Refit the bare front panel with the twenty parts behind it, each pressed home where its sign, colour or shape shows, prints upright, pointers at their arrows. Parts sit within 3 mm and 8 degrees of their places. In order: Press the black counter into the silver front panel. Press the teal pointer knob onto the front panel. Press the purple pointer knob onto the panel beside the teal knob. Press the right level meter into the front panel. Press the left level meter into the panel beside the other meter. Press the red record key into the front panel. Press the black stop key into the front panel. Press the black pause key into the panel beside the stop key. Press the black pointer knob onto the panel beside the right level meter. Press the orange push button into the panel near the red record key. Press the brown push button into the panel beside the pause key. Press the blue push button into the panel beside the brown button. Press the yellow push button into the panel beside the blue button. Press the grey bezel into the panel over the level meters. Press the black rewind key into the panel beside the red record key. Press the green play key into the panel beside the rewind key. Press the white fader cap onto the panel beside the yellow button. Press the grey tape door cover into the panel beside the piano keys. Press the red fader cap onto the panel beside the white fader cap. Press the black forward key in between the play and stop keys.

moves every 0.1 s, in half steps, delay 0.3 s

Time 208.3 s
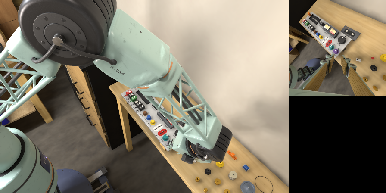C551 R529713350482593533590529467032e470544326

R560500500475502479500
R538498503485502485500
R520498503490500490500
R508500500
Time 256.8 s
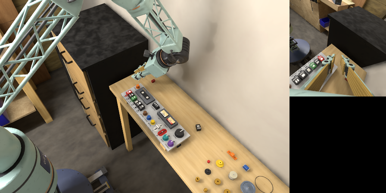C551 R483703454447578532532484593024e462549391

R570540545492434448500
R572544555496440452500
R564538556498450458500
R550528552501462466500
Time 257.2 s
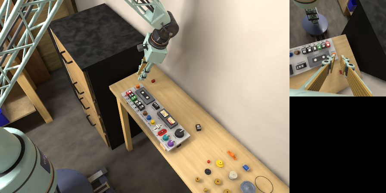C551 R491706456470595507480487597024e448541402

R536520543501472474500
R525512527501482482500
R513506515
R506502504502498494500
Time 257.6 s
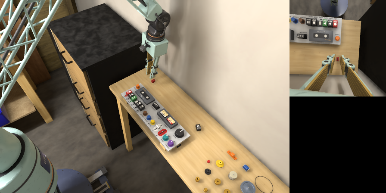C551 R503714467493600500447497585024e444545414

hold
hold
R502500500500500500500
hold
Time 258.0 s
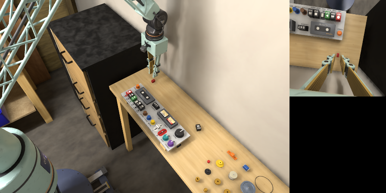C551 R505715470499600500442500582024e443546417

hold
R500522500
R500544500
R502556500
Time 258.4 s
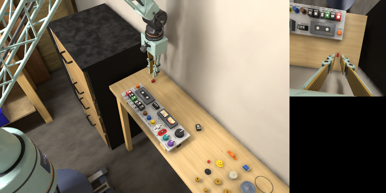C551 R505715470500600500442500581024e443546416

R500550500
R500540500
R500532500
R500520498
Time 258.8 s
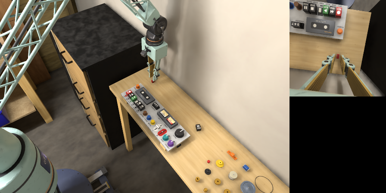C551 R505724470499600499442500581024e446550419

R500514500
hold
hold
R500500500
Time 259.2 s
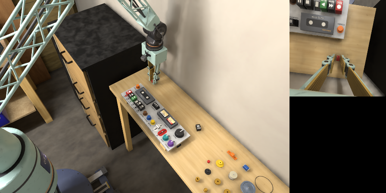C551 R505730470499600500442500581024e448554421

R500500500500500500476
hold
hold
hold
hold
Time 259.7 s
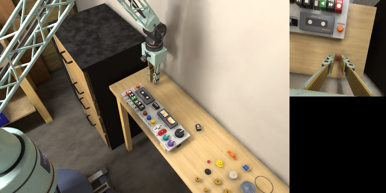C551 R505730470499600500442500581024e448555421

hold
hold
hold
R500474500500498500500
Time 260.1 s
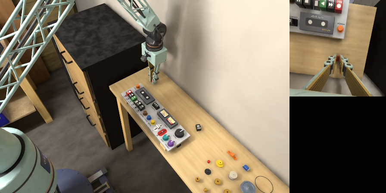C551 R505730470499600500442500581012e448555421

R500448494500494500500
R503430464500474500500
R507434430500454500500
R510444400500444502500
R510458384498444502500
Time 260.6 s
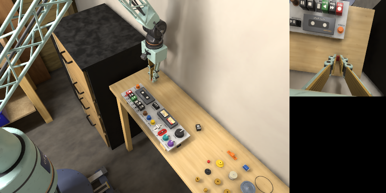C551 R505725469500600500440500580012e446551419

R515476376498446502500
R513482374496446502500
R513486372496446502500
R513490372496448502500
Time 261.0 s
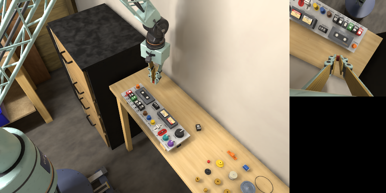C551 R507713451501600502415500553012e444539405

R513494372496450500500
R513498372496448500500
R513502372496446500500
R513508376496446500500
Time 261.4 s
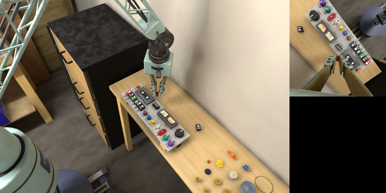C551 R510709424500600502401499515012e446532388

R512512384494448500500
R510512398494452500500
R509516424496458500500
R506520448496464500500
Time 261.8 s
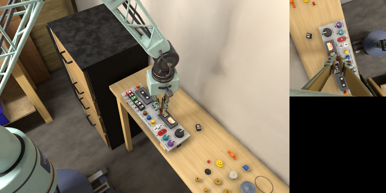C551 R513710397500600502403500476012e448529372

R503518472496476500500
R500512490496488500500
R500504498
hold
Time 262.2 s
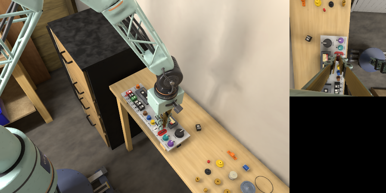C551 R514713380499600502415500447012e452530363

hold
R500510502500500498500
R500520502
R500522500
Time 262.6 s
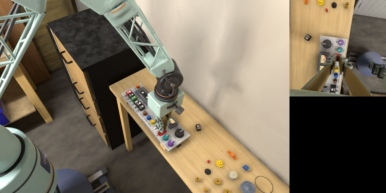C551 R514714379499600500418499442012e453530363

R500516500
R500512500
R500510500
R500510500
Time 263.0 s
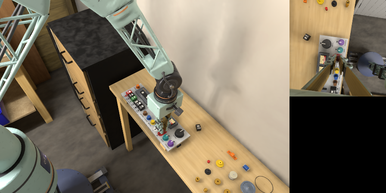C551 R514717379500600499418500442012e455532364

R500512500
R500512500
hold
R500502500
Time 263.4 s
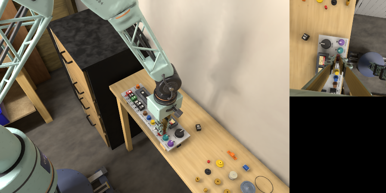C551 R514720379500600500418500442012e456533364

hold
hold
R500508500
R500512500
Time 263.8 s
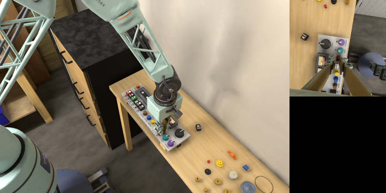C551 R514721379500600500418500442012e457534365

R500518500
R500522500
R500526500
R502530500
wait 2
